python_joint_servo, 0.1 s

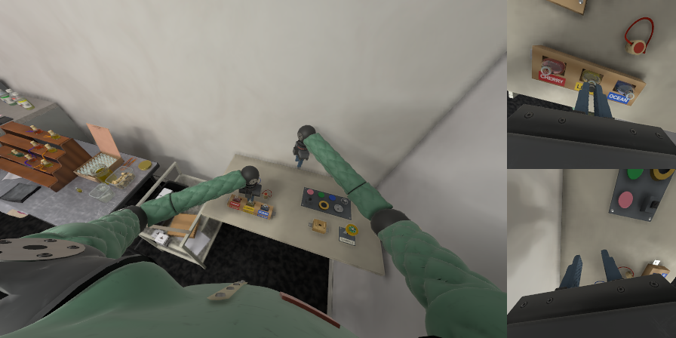R joints 45 19 -50 78 43 -97 -68, 864 -88 171, 0 0 -100, -95 -31 0, 36. L joints 25 36 -54 109 41 -94 54, 608 143 91, 0 0 -100, -1 -100 0, 10. Torso joints 945. Base. Camera 141 18 905, 64 15 -76, 22 -98 0
right.servo_j([0.783, 0.325, -0.865, 1.354, 0.753, -1.699, -1.186])
right.gripper.move(0.036)
left.servo_j([0.444, 0.621, -0.939, 1.896, 0.714, -1.639, 0.935])
left.gripper.move(0.010)
torso.move(0.945)
base.move(0.000, 0.000, 0.000)

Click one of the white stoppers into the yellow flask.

left.servo_j([0.439, 0.616, -0.944, 1.881, 0.705, -1.624, 0.929])
left.gripper.move(0.000)
